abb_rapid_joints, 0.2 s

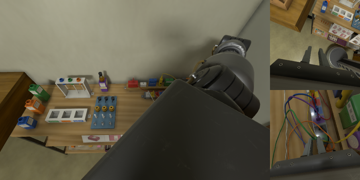R joints 25 80 -119 65 32 32 65, 201 -666 60, 36 35 -87, 68 -73 0, 16. L joints 76 89 -77 105 -62 11 71, 454 534 357, 40 -30 -87, -60 -80 0, 25. Torso joints 905. Base. Head -48 53. Camera 100 -55 812, 40 -45 -80, -74 -67 0
T_ROB_R: MoveAbsJ [24.8,80.0,-119.3,65.0,32.2,32.1,64.7], vmax, fine, tool0;
T_ROB_R: g_MoveTo 15.9;
T_ROB_L: MoveAbsJ [76.3,89.4,-76.8,104.8,-61.5,10.6,70.8], vmax, fine, tool0;
T_ROB_L: g_MoveTo 24.7;
Set_torso [904.7];
Set_base [0.0,0.0,0.0];
Set_head [-47.9,53.1];

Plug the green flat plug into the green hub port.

T_ROB_R: MoveAbsJ [27.3,79.8,-118.9,64.8,29.1,32.6,64.0], vmax, fine, tool0;
T_ROB_R: g_MoveTo 0.0;
